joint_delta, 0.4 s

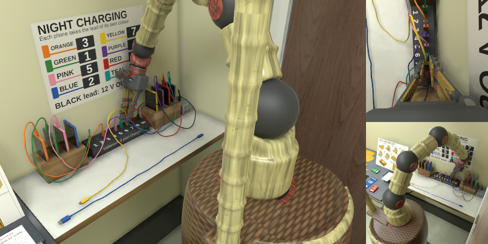R joints 16 34 31 73 27 48 53, 669 -90 84, 4 34 -94, 100 1 4, 14. Torso joints 260. Base. Camera -239 533 695, 60 -62 -51, -72 -70 0

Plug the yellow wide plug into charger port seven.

R499496502504501494499510 B500500500
